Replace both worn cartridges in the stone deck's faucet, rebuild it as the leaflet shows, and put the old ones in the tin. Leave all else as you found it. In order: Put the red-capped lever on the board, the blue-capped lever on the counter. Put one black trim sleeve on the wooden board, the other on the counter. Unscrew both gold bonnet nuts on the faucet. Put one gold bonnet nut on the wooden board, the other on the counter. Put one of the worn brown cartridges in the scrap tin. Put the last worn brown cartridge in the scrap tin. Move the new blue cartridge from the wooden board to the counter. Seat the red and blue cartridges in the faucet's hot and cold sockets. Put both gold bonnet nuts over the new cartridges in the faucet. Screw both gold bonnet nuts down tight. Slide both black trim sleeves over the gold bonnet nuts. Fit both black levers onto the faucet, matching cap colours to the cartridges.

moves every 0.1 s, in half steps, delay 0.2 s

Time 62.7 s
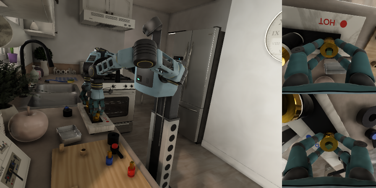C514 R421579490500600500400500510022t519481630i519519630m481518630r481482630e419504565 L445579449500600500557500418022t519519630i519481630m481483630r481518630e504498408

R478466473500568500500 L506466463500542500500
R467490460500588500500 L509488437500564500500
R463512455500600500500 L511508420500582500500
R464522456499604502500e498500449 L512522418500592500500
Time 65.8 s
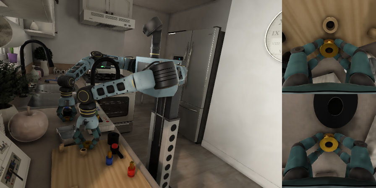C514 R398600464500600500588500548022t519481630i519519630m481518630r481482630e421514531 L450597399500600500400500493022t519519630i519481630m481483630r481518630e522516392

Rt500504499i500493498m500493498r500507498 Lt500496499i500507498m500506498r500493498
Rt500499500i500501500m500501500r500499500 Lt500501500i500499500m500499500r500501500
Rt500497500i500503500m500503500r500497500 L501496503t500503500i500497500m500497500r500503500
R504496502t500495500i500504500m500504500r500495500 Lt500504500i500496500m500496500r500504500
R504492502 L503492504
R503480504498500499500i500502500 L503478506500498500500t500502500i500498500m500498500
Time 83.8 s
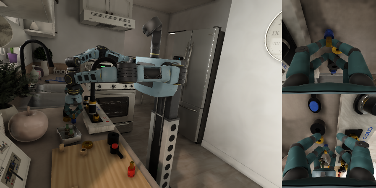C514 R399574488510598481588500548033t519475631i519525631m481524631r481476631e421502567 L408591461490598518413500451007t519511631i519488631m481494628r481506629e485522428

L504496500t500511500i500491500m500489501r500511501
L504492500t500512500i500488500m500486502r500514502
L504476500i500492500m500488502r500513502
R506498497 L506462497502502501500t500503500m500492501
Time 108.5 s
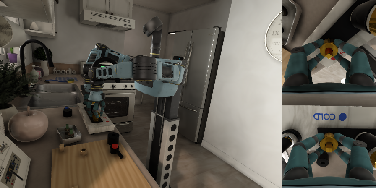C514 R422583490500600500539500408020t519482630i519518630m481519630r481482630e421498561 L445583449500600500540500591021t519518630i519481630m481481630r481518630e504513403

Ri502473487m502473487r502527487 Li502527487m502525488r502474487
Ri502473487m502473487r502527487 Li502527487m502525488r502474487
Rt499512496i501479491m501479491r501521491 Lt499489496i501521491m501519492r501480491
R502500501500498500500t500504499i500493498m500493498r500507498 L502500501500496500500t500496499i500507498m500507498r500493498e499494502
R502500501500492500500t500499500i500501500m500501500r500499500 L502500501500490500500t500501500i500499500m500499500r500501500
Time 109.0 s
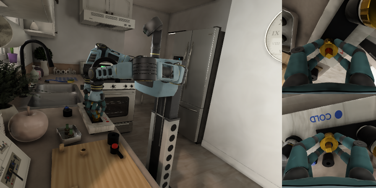C514 R422583490500600500534500406020t519482630i519518630m481519630r481481630e421498561 L445583449500600500546500589021t519518630i519481630m481481630r481518630e504513403

R502500501500474500500t500497500i500503500m500503500r500497500 L502500501500474500500t500503500i500497500m500497500r500503500
R502500501500452500500t500495500i500504500m500505500r500496500 L502500501500452500500t500505500i500495500m500496500r500504500
R502500501500418500500t499493500i500506500m500506500r500494500 L502500501500420500500m500497500
R502500501500392500500t499493500i500506500m500506500r500495500 L502498501499392502500t500502500m500498500r500502500
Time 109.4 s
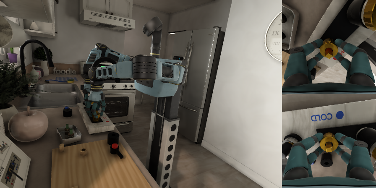C514 R421583490500600500546500411028t519478630i519522631m481522631r481478631e421499561 L445584449501600500533500594028t519522630i519478630m481478630r481522631e504513403

R503498499500374500500t500497500i500503500m500503500r500497500 L503498499499376502500i500499500r500502500
R503498499500370500500e498508499 L503498499500370500500r500501500e499490502
R503498499500368500500 L503500499500370500500t500501500r500502500
R502498501499368502500 L502500501500368500500i500499500m500499500
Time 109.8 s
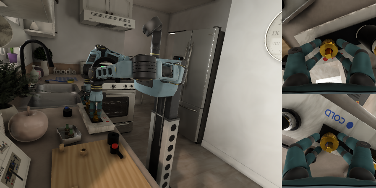C514 R421584490500600500588500453038t519473630i519527631m481527631r481473631e420501562 L444583449500600500474500597032t519524630i519475630m481476630r481524631e504512403

R502500501499366502500 L504498502500368500500t499502501m500498501
R502500501500366500500e497508501 L504498502500368500500i500498501r500501501
R503500499502368501500 L504498500500370500500
R504498500502368501500 L503500499500370500500t500501500m500499500r500501500
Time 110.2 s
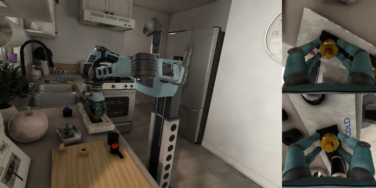C514 R421584490500600500591500542038t519473630i519527631m481527631r481473631e420503563 L445583449500600500408500539035t519526631i519474631m481474631r481526631e504510404

R504498500500368500500 L503500499500370500500e497488505
R502498501500368500500 L502500501500370500500
R502498501500368500500e498508504 L502498501500368500500
R502498501500368500500 L502498501500368500500
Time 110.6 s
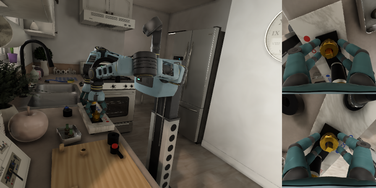C514 R422583490500600500533500595038t519473630i519527631m481527631r481473631e419505563 L445584449500600500408500462037t518527631i519473631m481474631r481527631e504508404

R503498499500366500500e499502502 L503498499500368500500
R503500499500366500500 L503498499500370500500
R502500501500368500500 L503498499500370500500
R502500501500368500500 L504500500500370500500
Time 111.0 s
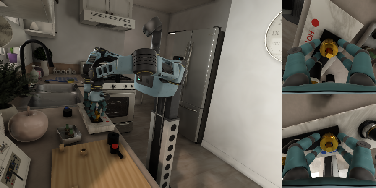C514 R421583490500600500454500589038t519473630i519527631m481527631r481473631e419505563 L445583449500600500464500407038t518527631i519473631m481473631r481527631e504506405

R502498501500368500500e499506502 L503500499500368500500e495484509
R503498499500374500500 L502498501500376500500
R503498499500412500500 L502498501500414500500
L504498502500456500500
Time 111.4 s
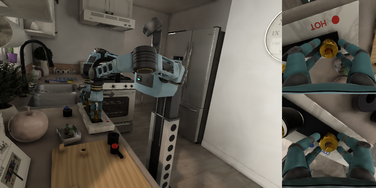C514 R421583490500600500404500528038t519473630i519527631m481527631r481473631e419507564 L445583449500600500541500409038t518527631i519473631m481473631r481527631e503503406

R502500501
R502500501500498500500
L503500499
hold
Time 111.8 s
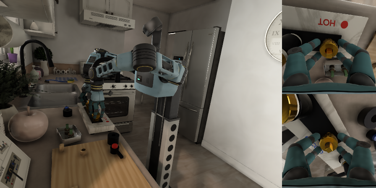C514 R421583490500600500400500509038t519473630i519527631m481527631r481473631e419507564 L445583449500600499558499418038t518527631i519473631m481473631r481527631e503503406

hold
hold
R504498500
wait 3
R504498502500502500500t500504500i500495500m500496500r500504500 L502498501500502500500t500495500i500505500m500505500r500495500
R502500501500504500500 L502498501500504500500
R502500501500508500500i500495500m500496500r500504500 L502498501500508500500t500495500i500505500r500495500
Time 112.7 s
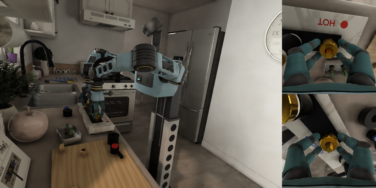C514 R422583490500600500400500509037t519473630i519527631m481527631r481473631e419507564 L445583449500600500558500418037t518527631i519473631m481473631r481527631e503503406

R502500501500512500500t500504500i500495500m500496500r500504500 L503500499500512500500t500495500i500505500m500505500r500495500
R503498499500522500500i500495500m500496500r500504500 L503500499500522500500t500495500i500505500m500502500r500495500
R504498500500536500500t500504500i500501500m500496500r500504500 L503500499500536500500t500499500i500502500m500501500r500499500
R504498500500564500500t500499501i500499500m500499500r500501500e501492498 L503500499500564500500t500493497i500513495m500512496r500489496
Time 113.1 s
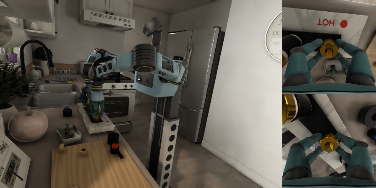C514 R422583490500600500401500513028t519477630i519522631m481523631r481478631e419507564 L445583449500600500554499416027t518521631i519478631m481478631r481522631e503503406

R502498501500592500500t500506499i500488496m500489497r500511497 L502500501500592500500t500486494i500523490m500523491r500479491
R502500501500614500500t500513495i500476490m500478491r500521491 L504500502500614500500t500482492i500530486m500529487r500472487
R503498499499628502500t500518492i500470486m500472487r500527487 L504498500500626500500
R504498500499634502500i500472487m500474488r500527487e501492498 L504498500500632500500i500527487
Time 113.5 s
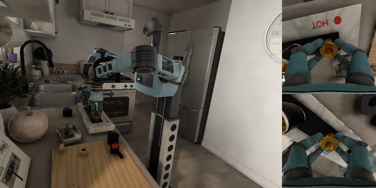C514 R422583490500600500411500546025t519480631i519520631m481521631r481480631e419506564 L445584449500600500522499403022t519519630i519480631m481480631r481519630e503504406

R504498500499636502500 L503498499500634500500m500526488
R503498499500636500500t499515494 L503498499500634500500t499484494
R503498499500636500500e501490494 L503498499500634500500e501508498
R503498499500636500500i500473487 L504498500500634500500
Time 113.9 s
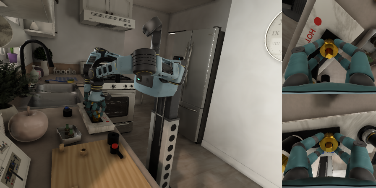C514 R422584491500600500481500598020t520482630i519518630m481518630r481481630e419505563 L445584449500600500439500421020t519518630i519481631m481481630r481519630e504508404

R503498499500636500500 L504498500500634500500
R503498499500636500500 L504498500500634500500
R503498499499636502500e502488492 L503498499500634500500
R503498499499636502500 L503498499500634500500
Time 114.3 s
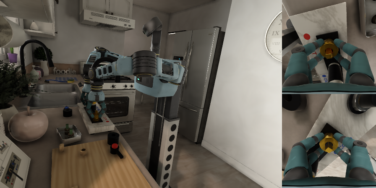C514 R422584490500600500560500580020t519482630i519518630m481518630r481481630e419504563 L445584449500600500400500491020t519518630i519481631m481481630r481519630e504509404

R503498499500634500500 L504498500500634500500
R503498499500636500500 L504498500502634501500
R503498499500636500500e502488492 L504498500502634501500e503504499
R503498499500636500500 L504498500502634501500
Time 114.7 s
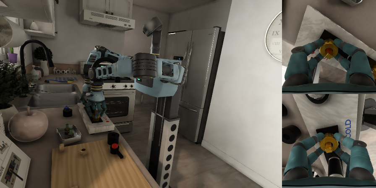C514 R422584490500600500598500521020t519482630i519518630m481518630r481481630e420502562 L445584449500600500419500559020t519518630i519481631m481481630r481519630e504511404

R503498499500636500500 L504498500499634502500
R503498499500636500500 L504498500500634500500
R504498500500628500500e504486488 L503498499500626500500
R504498500500590500500 L503498499500588500500
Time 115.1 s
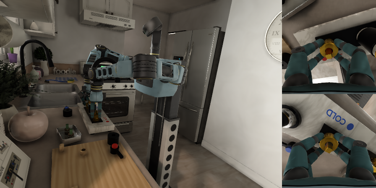C514 R422584490500600500575500433020t519482630i519518630m481518630r481481630e420500562 L445584449500600500498500600020t519518630i519481631m481481630r481519630e504512403

L504498500500546500500
hold
hold
hold
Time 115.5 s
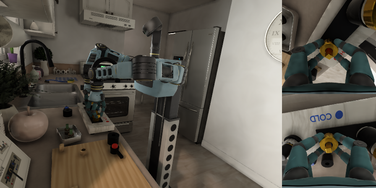C514 R422584490500600500534500406020t519482630i519518630m481518630r481481630e421499561 L445584449501600500545500589020t519518630i519481631m481481630r481519630e504513403

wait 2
R503496499500498500500t499508497i500486495m500487495r500514495 L504498500502496501500t499492498i501514495m501514495r501486495
R503496499500492500500t500499500i500499500m500501500r500501500 L503498499502492501500t501500500i500499500m500501500r500501500
R504498500500474500500t500498500i500502500m500502500r500498500 L504498500500474500500t500502500i500498500m500498500r500502500
R504498500502452501500t500497500i500504500m500504500r500497500 L503498499500452500500t500504500i500496500m500496500r500504500
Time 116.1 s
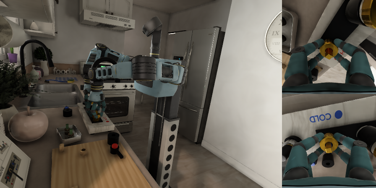C514 R422584490500600500535500406021t519481630i519519631m481519630r481481630e421499561 L445584449500600500545500589021t519518630i519481631m481481631r481519630e504513403

R502498501502420501500t500495500i500506500m500505500r500496500 L503498499500420500500t499506500i500495500m500495500r500505500
R502498501500392500500t499494501i500506500m500506501r500495500 L503498499499392502500t499506500i500494500m500495500r500506500
R503498499500374500500t499495501i500504500m500505501 L503498499499376502500r500504500e498488504
R503500499500368500500t499498500m500502500r500498500 L502500501500370500500i500498500
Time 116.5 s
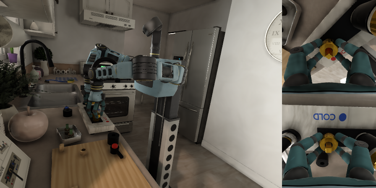C514 R422584490500600500557500418029t520478630i519523631m481523630r481477631e420499561 L445584449500600501521499598030t519523630i519477631m481477631r481523631e504513403

R502500501500368500500m500501500e498506499 L502500501500370500500t500500501
R502498501500368500500t500500501 L502500501500370500500
R502498501499368502500 L503498499500368500500
R503498499499368502500 L504498500500368500500
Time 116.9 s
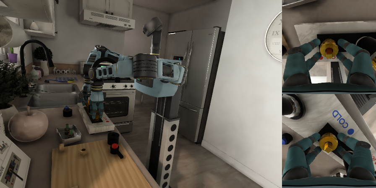C514 R422584490500600500598500482037t518473630i519527631m481527631r481473631e420502562 L445584449500600500447500585038t519527631i519473631m481473631r481527631e504511403

R503500499500368500500 L504498500500368500500
R502500501500366500500t500500499e498508499 L502498501500370500500e494490506
R502500501500366500500 L502498501500370500500
R502498501499368502500 L502500501500370500500
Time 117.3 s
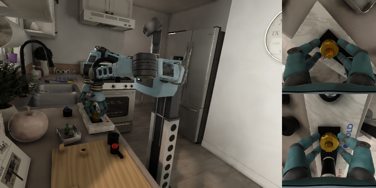C514 R422584490500600500581500559037t519473632i519527631m481527631r481473631e419503563 L445584449500600500402500520037t519526631i519473631m481473631r481527631e504510403

R504498500499368502500 L502500501500368500500
R504498502500368500500 L502498501500368500500e496486507
R502498501500368500500 L503498499500368500500
R502500501500368500500e499504497 L504498500500370500500
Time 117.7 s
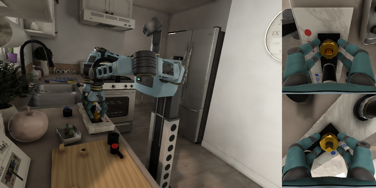C514 R422584490500600500503500600037t519473631i519527631m481527631r481473631e419505563 L445584449500600500423500436037t519526631i519473631m481473631r481527631e504508404

R503500499500368500500 L503498499500370500500
R503498499500366500500 L504500500500370500500
R502498501500366500500 L503500499500368500500
R502498501500374500500e499502502 L502498501502376501500
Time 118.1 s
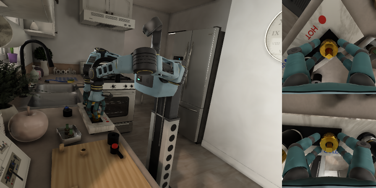C514 R422584490500600500429500571037t519473631i519527631m481527631r481473631e419506563 L445584449500600500493500400037t519526631i519473631m481473631r481527631e503505405

R502500501500412500500 L502498501502414501500
L502500501500456500500
hold
hold
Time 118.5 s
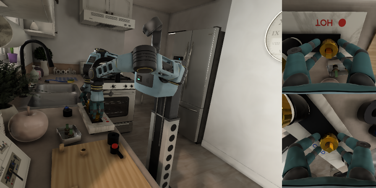C514 R422584490501600500401500515037t519473631i519527631m481527631r481473631e419507564 L445584449500600500553500415037t519526631i519473631m481473631r481527631e503504406

hold
R504498502499502502500t500504500i500495500m500495500r500505500 L504498500500502500500t500494500i500505500m500505500r500496500
R504498500499504502500 L504498500500504500500
R503498499500508500500t500504500m500495500 L503498499500508500500t500494500i500505500m500505500r500496500
R503498499500512500500t500504500i500495500m500495500r500505500 L502498501500512500500t500494500i500505500m500500501r500496500
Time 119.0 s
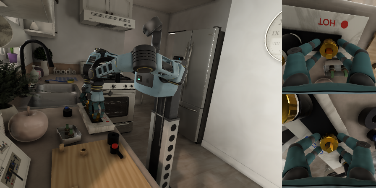C514 R422584490500600500400500510033t519475631i519525631m481525631r481475631e419507564 L445584449500600500557499418032t519523631i519475631m481475631r481525631e503504406

R502500501500522500500t500504500m500501500 L502500501500524500500t500499500i500505500m500499500r500496501
R502500501500538500500t500504500i500498500m500501500r500499500 L503500499500538500500i500499500r500496501
R503500499500566500500t500499501i500499500m500499500r500501500 L503500499502566501500t500497499i500502499m500503499r500499500
R503500499500592500500t500505499i500489497m500488497r500511497 L503500499500590500500t500490497i500513496m500514496r500489496e502506496
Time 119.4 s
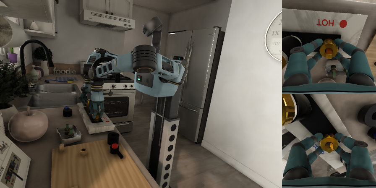C514 R422584490500600500402500519025t519480631i519521631m481523631r481479631e419507564 L445584449500600500549499413025t519520632i519479631m481476631r481522631e503504406

R502500501500614500500t500511496i500481493m500480493r500520493 L502500501500614500500t500484494i500524491m500523492r500480491
R504498502500626500500t500516493i500475489m500474489r500525489e502492496 L502498501500626500500t499480491i500530486m500530487r500472486
R504498500500632500500t500516493i500473487m500473487r500527487 L502498501500632500500t499482492
R504498500500636500500i500473487m500472487r500528486 L502498501500634500500r500473487
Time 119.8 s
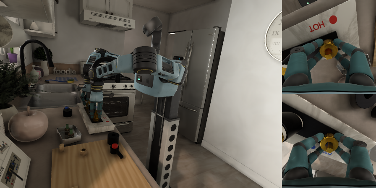C514 R422584490500600500421500562022t519481631i519519631m481521631r481480631e419507564 L445584449500600500505500400020t519516631i519480631m481478631r481520631e503505405

R504498500499636502500r500527487 L502498501500634500500i500526487
R504498500499636502500e501488494 L502498501500634500500e498510499
R504498500500636500500 L504498502500634500500
R504498500500636500500 L503498504500634500500
